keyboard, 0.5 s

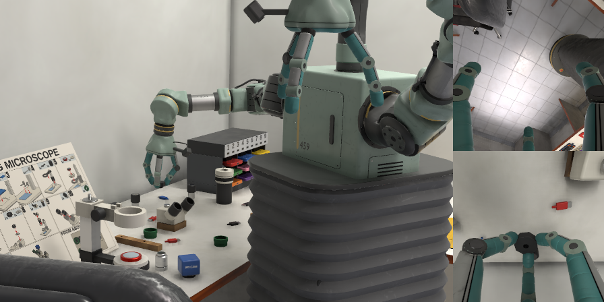R -196 541 2090, -11 99 7, -87 -7 -49, 28, tips 0 -26 147, 18 10 146, -16 9 147. L 128 131 989, 1 100 0, -50 0 87, 142, tips 0 82 147, 71 -41 147, -71 -41 147. Base. Camera 638, 0 21 98, 100 -2 0

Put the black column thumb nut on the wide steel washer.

R> d1 w1 x15 L> d1 r1 w2 B 28 24 -0.1
